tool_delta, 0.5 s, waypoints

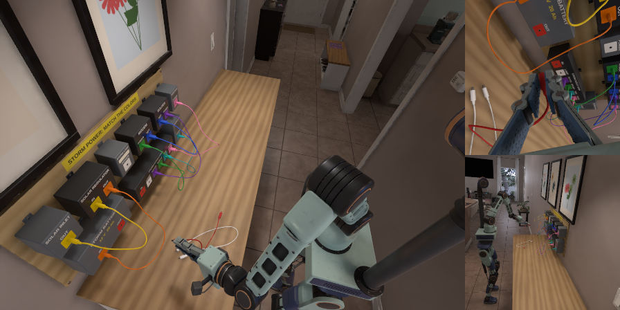R -119 747 314, -75 36 56, -25 -93 26, 10. Base. Camera 992, 5 71 70, 100 -7 0

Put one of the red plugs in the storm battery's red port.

R540484656476489530490 B500500500
